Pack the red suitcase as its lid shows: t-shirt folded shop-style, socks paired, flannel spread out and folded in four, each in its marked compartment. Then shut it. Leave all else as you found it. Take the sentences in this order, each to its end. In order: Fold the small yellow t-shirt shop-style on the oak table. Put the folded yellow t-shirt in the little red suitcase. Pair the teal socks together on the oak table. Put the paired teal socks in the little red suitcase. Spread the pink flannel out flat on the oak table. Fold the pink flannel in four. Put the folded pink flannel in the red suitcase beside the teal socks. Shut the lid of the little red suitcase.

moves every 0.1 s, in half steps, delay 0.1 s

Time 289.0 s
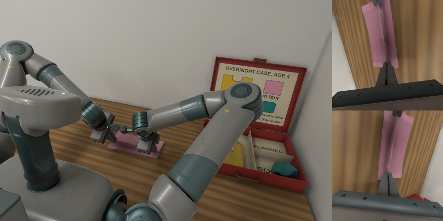C528 R496655440514584552522446581004e562565388 L448656453514584552478554419003e368558442

R500504498 L499506496
R500512498 L498512492
R500518498 L496518491
R500518498500500500505e500510510 L496516491498500500506
R501510496492500502500e504504499 L496510493493500504500
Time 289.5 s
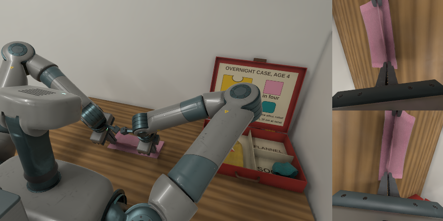C528 R496658440514584552522446581004e562567389 L447658452514584552478554419004e369559443

R501504496484500504511e508500492 L498504492485500506508
R498500492477500508500 L498500492477500508500
R495500489471500509511 L497500488471500507511
R494498485469500510500 L496500484469500508500
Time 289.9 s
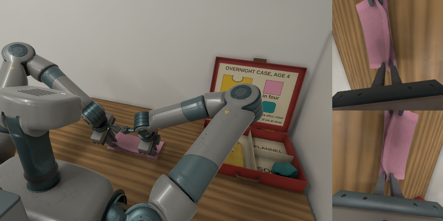C528 R496659440513588546524453585016e563567388 L447659451512588546477547415016e368560443

R496498484467500508511 L496500483467500508511
R496496483467500508500 L496496483467500508500
R496490483467500508504 L496492483467500508504
R494476485471500509500e502502500 L497474486471500507500e491506504
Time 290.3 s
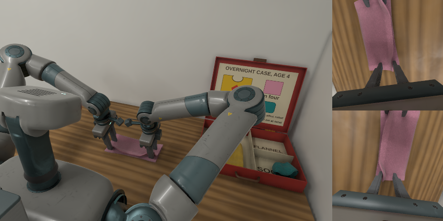C528 R495659437508596528526471592038e564568387 L446659449507596528475529408037e365562444

R496458491475500508500e499494496 L498456490475500506500e491498498
R497442495479500507500e497486495 L499442494479500505500e492492494
R497438497483500504500 L499438496483500504500
R500454498488500503500 L500454500488500503500
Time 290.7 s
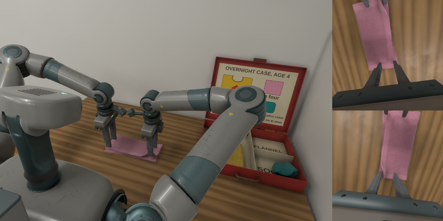C528 R495652435502599510527489596042e564566386 L446652447503599510474511404041e362561443

hold
R500492500
hold
hold
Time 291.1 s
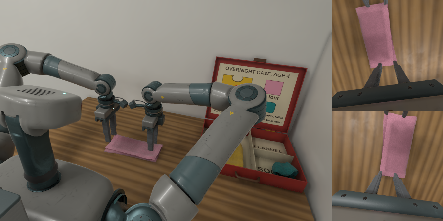C528 R495647435501600506527493596042e564566386 L446648447502600506474506404041e362561443

R499490502500512498500 L492488502500500498500
R499478504500526498500 L485476506499502494500
R496468509501534498500 L478466510496502491500
R495464512501538498500 L474462513496500491500
